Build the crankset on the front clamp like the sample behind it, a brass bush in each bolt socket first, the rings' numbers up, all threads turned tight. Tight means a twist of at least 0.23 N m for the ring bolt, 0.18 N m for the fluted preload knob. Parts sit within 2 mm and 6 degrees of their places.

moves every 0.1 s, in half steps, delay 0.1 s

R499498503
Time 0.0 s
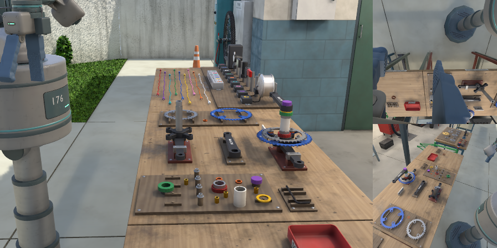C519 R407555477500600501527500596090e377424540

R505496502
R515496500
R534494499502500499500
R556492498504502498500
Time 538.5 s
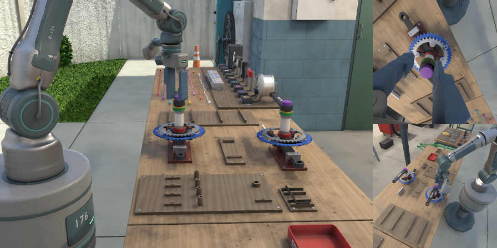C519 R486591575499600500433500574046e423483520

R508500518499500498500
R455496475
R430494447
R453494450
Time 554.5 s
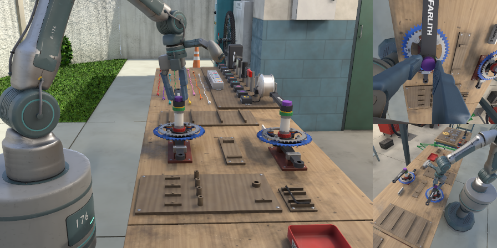C519 R495592573515599496597485480029e422482520

R499496498500504500500
R499496498500502500504
R499496498500502500513
hold
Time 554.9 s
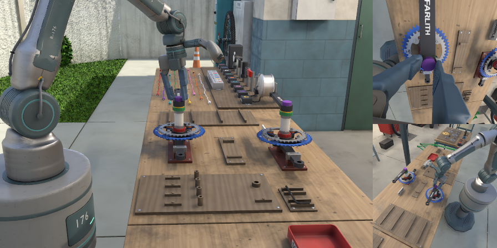C519 R495592573515599496596485477029e422482520

hold
R496498500
hold
R499498498
R503494497
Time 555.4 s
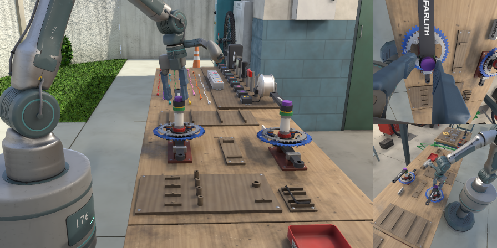C519 R495592573514599496596485476042e422482520

R501476497
R499460498
R497460497
R496472495500500500504
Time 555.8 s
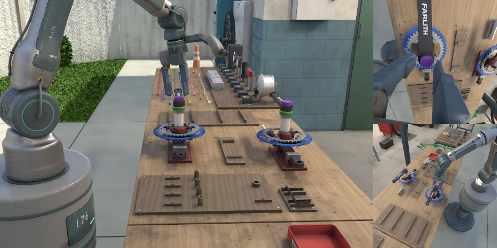C519 R496588573514599496596485476042e421482519

R488486486501500502500
R475490471502500504500
R454486448501500508500
R436482429503500512500
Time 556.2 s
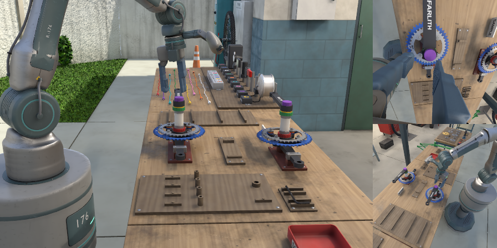C519 R493584570513599497596486476046e418480516

R431482423504500514500
R434482426503500512500
R444484439502500510500
R454488452502500510500
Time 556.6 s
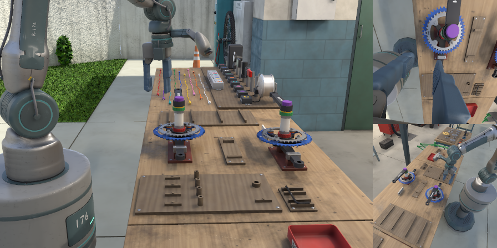C519 R479580554504600499597496476046e407476505

R468492466
R480494478500500504500
R489496489
hold
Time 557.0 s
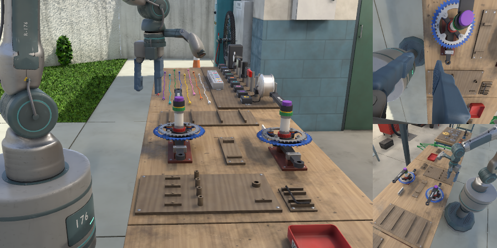C519 R473579548500600501597500475046e401475499

R499498498498500501500
hold
hold
hold
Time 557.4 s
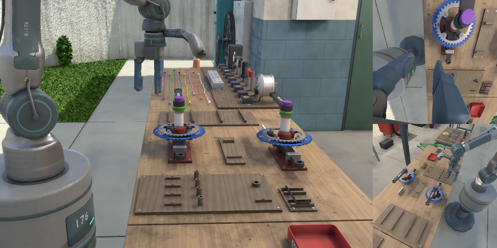C519 R473579547499600500597501475046e401475500

hold
hold
hold
hold
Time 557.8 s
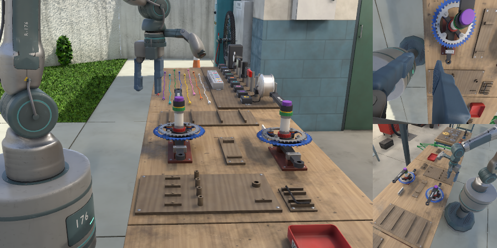C519 R473579547499600500597501475046e401475500

hold
hold
hold
hold
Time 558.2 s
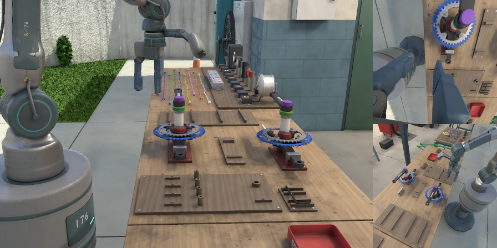C519 R473579547499600500597501475046e401475500

done
